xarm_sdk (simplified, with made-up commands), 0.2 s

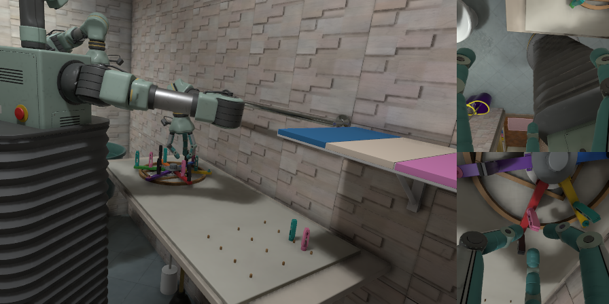R 362 -328 964, 11 -8 -99, 74 -66 13, 31, tips 0 -23 146, 20 12 146, -21 13 147. L 326 54 1166, 0 0 -100, 0 -100 0, 142, tips 0 82 147, 71 -41 147, -71 -41 147. Base. Camera -642 -867 1279, 91 33 -25, 36 -93 10
right.set_servo_cartesian([361.7, -328.1, 963.9, 172.4, -0.9, 48.1])
right.set_gripper_position(185)
right.move_thumb(0.0, -22.6, 146.3)
right.move_index(20.4, 11.6, 146.4)
right.move_middle(-21.0, 12.5, 146.6)
left.set_servo_cartesian([325.8, 54.2, 1166.0, -179.9, 0.1, 0.0])
left.set_gripper_position(850)
left.move_thumb(0.0, 82.0, 146.6)
left.move_index(71.1, -41.0, 146.5)
left.move_middle(-71.1, -41.1, 146.5)
base.move(0.0, 0.0, 0.0)

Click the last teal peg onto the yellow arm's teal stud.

right.set_servo_cartesian([349.4, -363.5, 968.4, 171.9, -1.8, 33.6])
right.set_gripper_position(189)
right.move_thumb(0.0, -23.8, 145.9)
right.move_index(20.6, 11.9, 146.5)
right.move_middle(-20.3, 12.2, 146.7)
left.set_servo_cartesian([326.4, 53.6, 1165.7, -180.0, 0.1, 0.0])
base.move(-0.1, 0.0, 0.0)
